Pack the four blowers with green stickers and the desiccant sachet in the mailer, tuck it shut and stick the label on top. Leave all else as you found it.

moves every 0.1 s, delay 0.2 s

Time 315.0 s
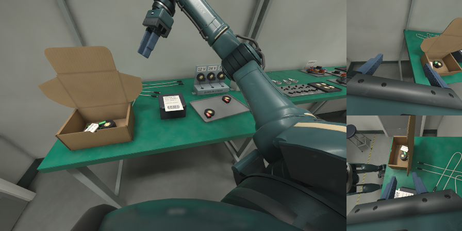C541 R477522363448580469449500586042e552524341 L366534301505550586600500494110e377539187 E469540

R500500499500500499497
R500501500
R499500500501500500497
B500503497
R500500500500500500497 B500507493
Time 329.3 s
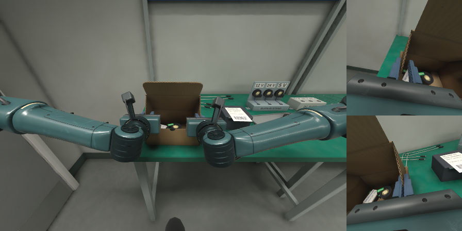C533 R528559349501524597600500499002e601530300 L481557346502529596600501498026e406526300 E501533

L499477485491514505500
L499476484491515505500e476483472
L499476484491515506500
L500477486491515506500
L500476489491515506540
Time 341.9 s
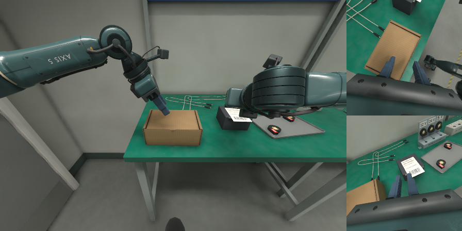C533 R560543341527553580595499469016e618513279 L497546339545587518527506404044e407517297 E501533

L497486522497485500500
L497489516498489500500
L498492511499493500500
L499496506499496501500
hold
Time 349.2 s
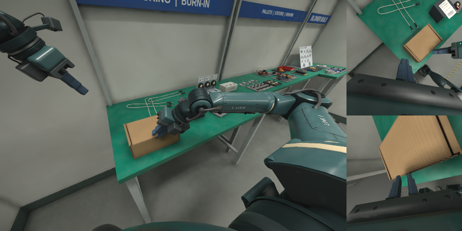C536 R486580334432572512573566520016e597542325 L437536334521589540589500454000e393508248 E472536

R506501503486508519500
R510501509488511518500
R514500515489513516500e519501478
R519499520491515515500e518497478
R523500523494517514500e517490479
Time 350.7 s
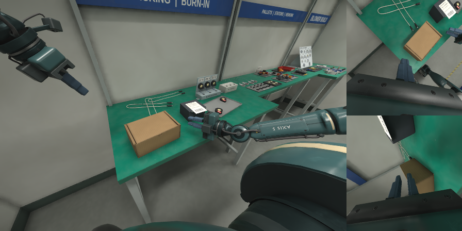C536 R524583363426520564503596473016e619530298 L437536334521589540589500454000e393508248 E472536

R529499514505513497500e494483503
R525499511504511497500e492486505
R522499510504510497500e493487505
R519498508504509497500e493489505
R516498506504507497500e494490505
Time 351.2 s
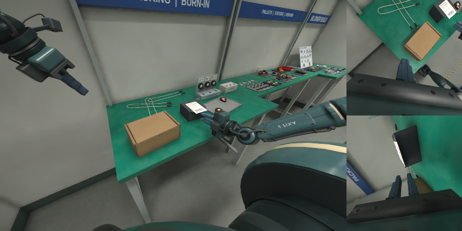C536 R540582371445517582502598481016e616520299 L437536334521589540589500454000e393508248 E472536

R513499505503505497500e494492505
R510499504503504497500e495494504
R507499503502503498500e496496503
R505499502501502499500
hold
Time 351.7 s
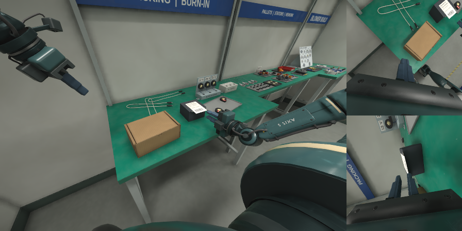C536 R547581374455514588506599487016e613515302 L437536334521589540589500454000e393508248 E472536

hold
hold
R497503505
R493505510
R490507516
R488508519
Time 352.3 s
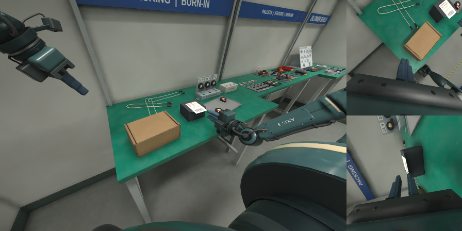C536 R548581375456514589506599487016e613515303 L437536334521589540589500454000e393508248 E472536

R489507519
R491504518
R493502514
R495502509
R498501505
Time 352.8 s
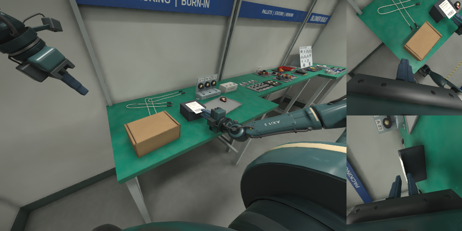C536 R542585385456514589506599487016e616531304 L437536334521589540589500454000e393508248 E472536

hold
hold
R500500499500500500497
R499500500500500500497
R499500501500500500497
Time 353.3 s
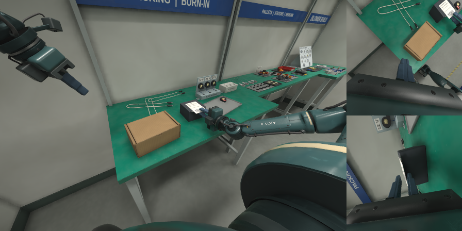C536 R541585388456514589506599487016e617536304 L437536334521589540589500454000e393508248 E472536

hold
R500500500500500500497
hold
R500500500500500500497
hold
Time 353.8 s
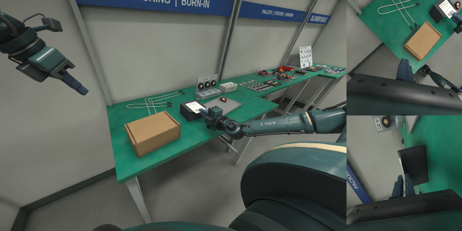C536 R541585388456514589506599487006e617536304 L437536334521589540589500454000e393508248 E472536

hold
hold
hold
hold
Re502504497
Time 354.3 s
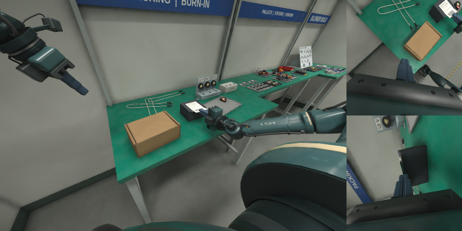C536 R541585388456514589506599488000e617536304 L437536334521589540589500454000e393508248 E472536

hold
Re503506496
hold
hold
hold
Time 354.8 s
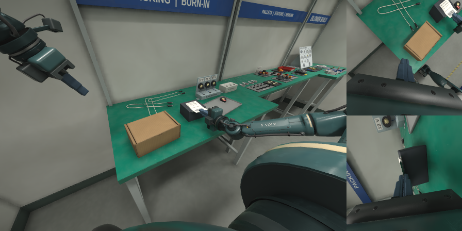C536 R541585388456514589506599488000e618538302 L437536334521589540589500454000e393508248 E472536

Re501504498 Le500500501
hold
R499500500
hold
R500499499e501502498 L501501501e500501500
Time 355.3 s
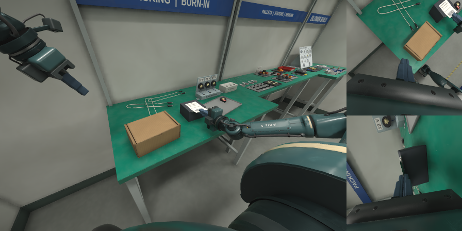C536 R541585388456514589506599488000e618540302 L437536334521589540589500454000e392509248 E472536

R500492498 L506505503e502501503
R501482497 L512510505
R503472496 L520516509
R502463495500499500500 L527522511
R498460497500496500500 L531527514
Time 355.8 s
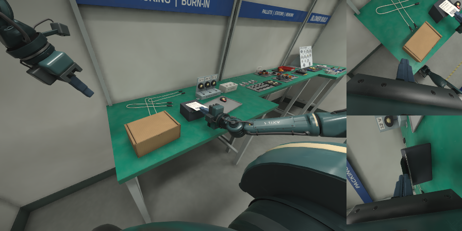C536 R541580387457514589506599487000e619538300 L440539336521589540589500454000e393509249 E472536

R492462500500492499500 L534528516
R485470504500487499500 L536529516
R480479507500483499500 L535529516
R476486507500482499500 L532527515
R476489506500482499500 L528523512501500500500
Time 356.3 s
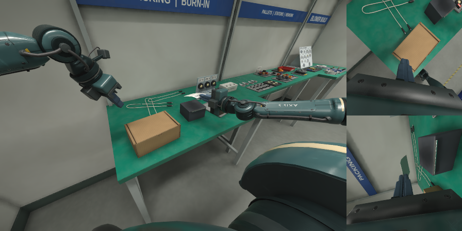C536 R537561387444515581509599488000e621529294 L458554344521589540589500454000e401513260 E472536

R477493501499482498500 L521517509
R477495497499482498500 L514511506
R476497493500482499500 L506505503
R476499490500482499500 L501502501
R477501487500482498500
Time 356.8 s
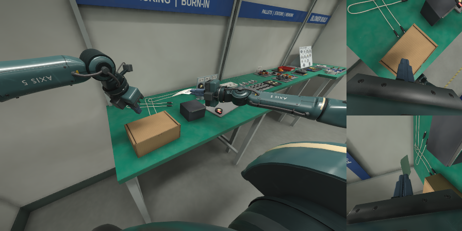C536 R524557387420518558515598491000e619538300 L470564349521589540589500454000e410516269 E472536

R478502486500482499500
R478502485499482499500
R478503484499482499500
R479505482500482498500
R479506481500482498500e486508516
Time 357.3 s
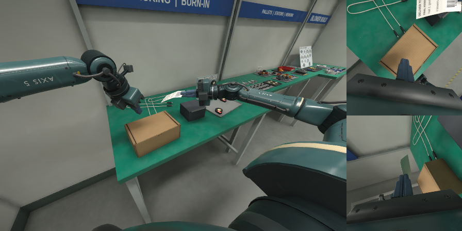C536 R512557380406520527520598497000e614544308 L470564349521589540589500454000e410517269 E472536

R479506481499482499500e484507517
R479505480499482499500
R480506480500483498500
R480506481500483498500
R480506481499482499500
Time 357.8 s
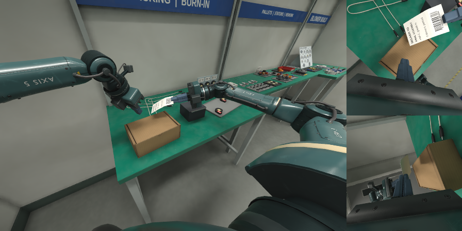C536 R500561369403523494523597504000e606550317 L470564349521589540589500454000e410517269 E472536

R481506481499482499500
R483506482500484498500
R485504484500486499500
R488503488499489499500
R492503492499493499500
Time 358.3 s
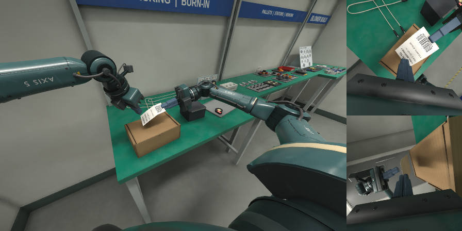C536 R490564359411526463523597511000e593555326 L470564349521589540589500454000e410517269 E472536

R497501497500497500500
R499500499
hold
R500500500
R500501501500499500500 L500501500
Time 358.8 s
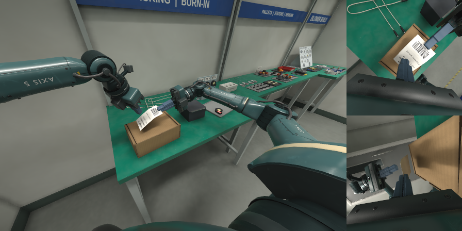C536 R487565356414526455523597512000e588556329 L470564349521589540589500454000e410517269 E472536

R500506504500497500500 L501507501500499500500
R499512508500496500500 L502514502500497500500
R499517511500494500500 L503520503500497500500
R500518512500494500500 L503522503500496500500
R502517509500496500500 L503523503500496500500
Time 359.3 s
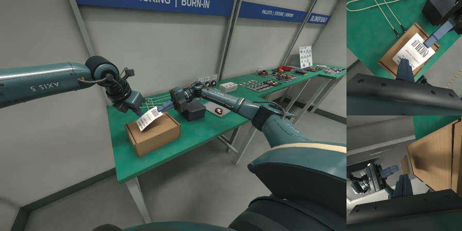C536 R487568359417526451522597513000e585557330 L471568350520589541590500457000e410518270 E472536

R503515505 L504522503500496500500e505505504
R504514503 L503519502500497500500e505504504
R503512502 L501514502500498500500
R502512501 L501511501
R502511500 L501509500
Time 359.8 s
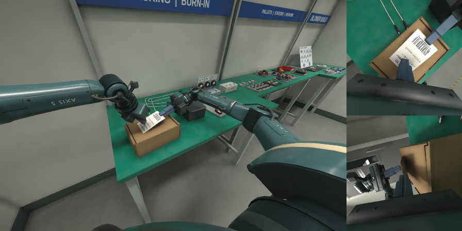C536 R488576362419525447521597514000e578560332 L472580351517589542593500463000e413521272 E472536

L500507500
R500501500 L499506500
L500504500
L500502500
hold
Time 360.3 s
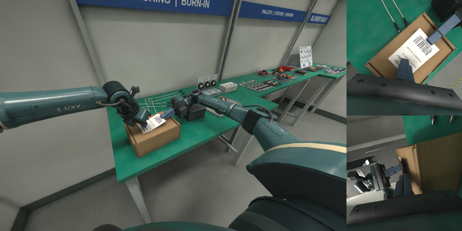C536 R489580362419526447521597514000e578562332 L473584351517589542593500463000e413523273 E472536

hold
R500499501500500500509 L500502500
R500498501 L500503500
R500497501
R501497501
R506499504
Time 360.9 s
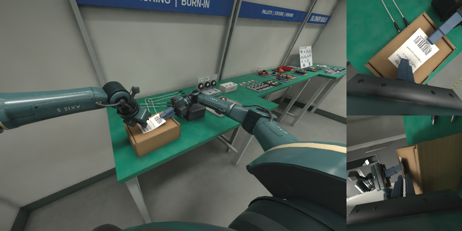C536 R489580363419526447521597514009e578562332 L473584351517589542593500463000e413524273 E472536

R510500507500500500531
R513499509
R515497510 L500502500
R519493513 L500498500
R523490516 L501494501
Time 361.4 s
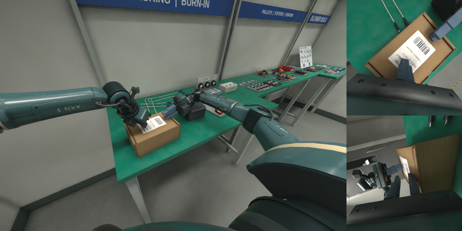C536 R492578365419525447521597514026e578561332 L473584351517589542593500463000e413524273 E472536

R527482518 L509491507
R528476519500500499500 L516491510
R527476518 L518498512
R524479516 L516504511
R518484512 L509508506
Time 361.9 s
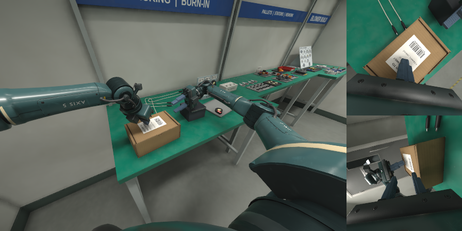C536 R505570373419526447521597514040e578556333 L476581353517589542593500463000e416523275 E472536

R512489508 L503508502
R505495503 L500506500
R501498501
L500498500
L501494501
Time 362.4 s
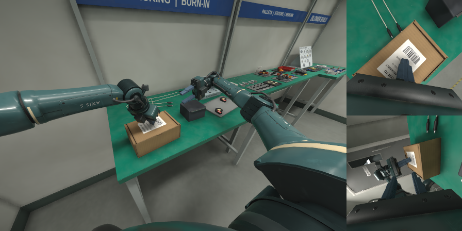C536 R514562379419526447522597514040e575552335 L481584356517589542593500463000e421525278 E472536

L508491506
L516492510
L519498512
L516505510
L509508506
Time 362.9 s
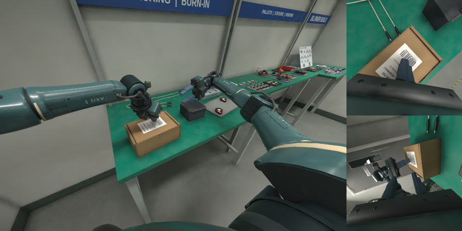C536 R514562379419526447522597514040e575551335 L484581359517589542593500463000e425525279 E472536

L503507502
L500505501
L499504500
hold
hold
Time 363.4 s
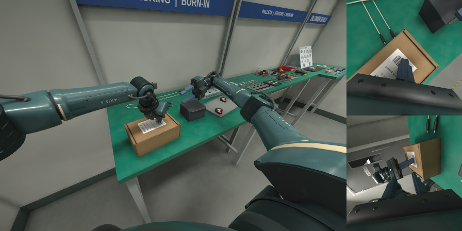C536 R514562379419526447522597514040e575551335 L489584362517589542593500463000e431527281 E472536

L500494500
L499485499500500500540
L494473493500500500540
L488468485500500500540
L480469475500500500540
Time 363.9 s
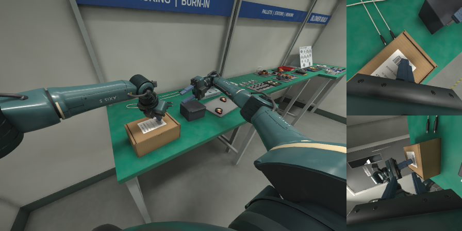C536 R514562379419526447522597514040e575551335 L488581362517589542593500463000e430526281 E472536

L473475467500500500540
L470477464500500500535
L471478463e464481471
L473480465e468484471
L475483469e472489473
